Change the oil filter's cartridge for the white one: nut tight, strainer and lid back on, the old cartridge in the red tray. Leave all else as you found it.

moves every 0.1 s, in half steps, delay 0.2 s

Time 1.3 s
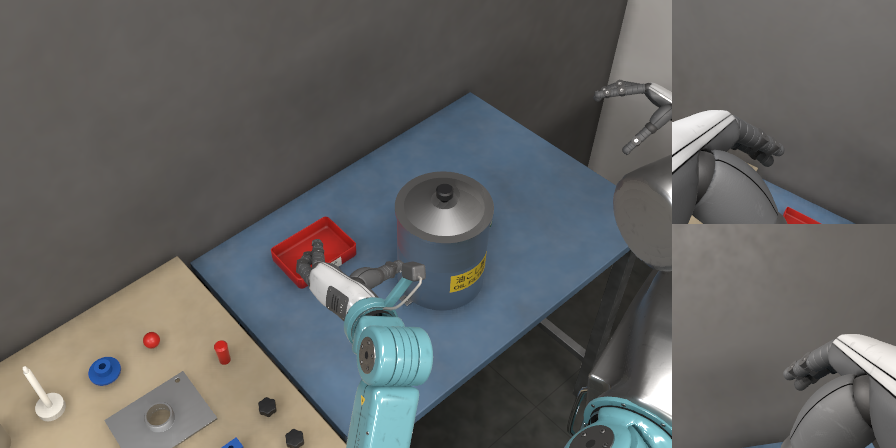C548 R612750529409540487470461587096t515488623i521606624m504606625e662783456 L491711422529545585595500468096t515512623i521394624m504394625e493747327

hold
B504499495
B513497481
B525493464
B535489450
B541487441
B544486437
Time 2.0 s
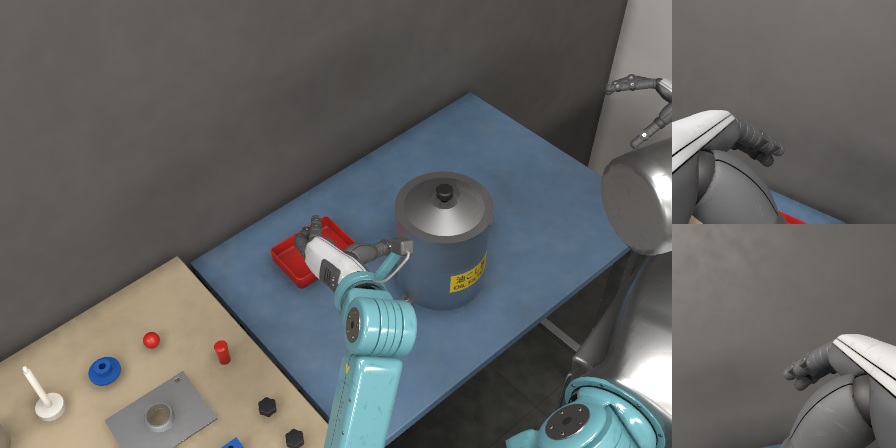C548 R619750534409540494477461589096t515488623i521606624m504606625e662783458 L490711436535544582592500461096t515512623i521394624m504394625e487747338

B542487439
B536489447
B527492461
B515495478
hold
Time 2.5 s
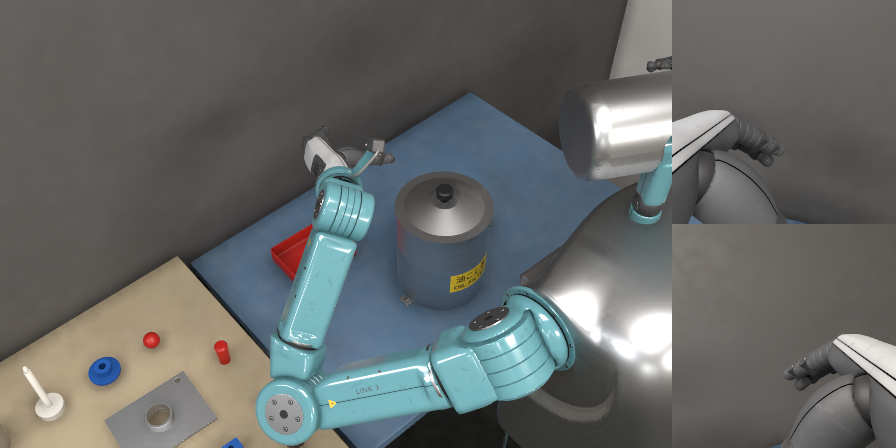C548 R640750549410540514497461592096t515488623i521606624m504606625e666783464 L493711482552545572581500441096t515512623i521394624m504394625e468747387

hold
hold
hold
hold
hold
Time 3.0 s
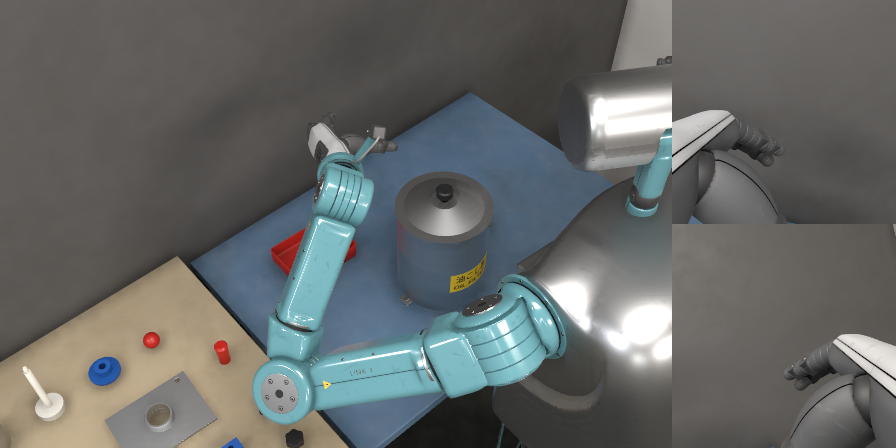C548 R643750549410540516499461592096t515488623i521606624m504606625e667783465 L494711485554545571580500440096t515512623i521394624m504394625e466747395

hold
R486500495498494498500t500505501i500495501m500495500 L508514503498504502500t500496501i500505501m500505500
R471500492496488494500t500510501i500490501m500489500 L518528507496506506500t500490501i500510501m500511500
R453500485497482490500t500510501i500488501m500488500 L531546512491510507500t500489501i500512501m500512500
R439500482495478486500t500512500i500488500m500488500 L541560517489514511500t500488500i500512500m500512500
